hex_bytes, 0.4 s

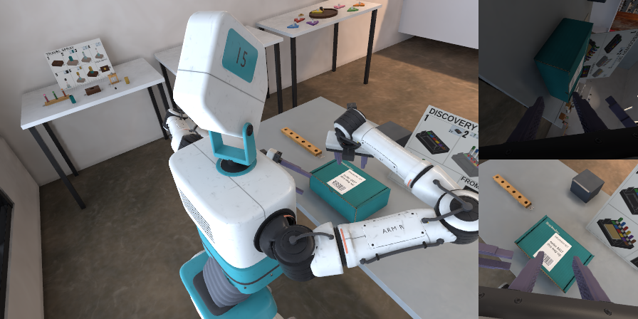R 271 661 769, 21 86 46, 91 0 -42, 60. L 130 792 831, 85 33 -41, 46 -84 27, 60. Base. Camera 875, -8 61 78, 99 14 0

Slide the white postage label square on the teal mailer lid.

83B85174B7C980286587693C8D6489800800800886800800800
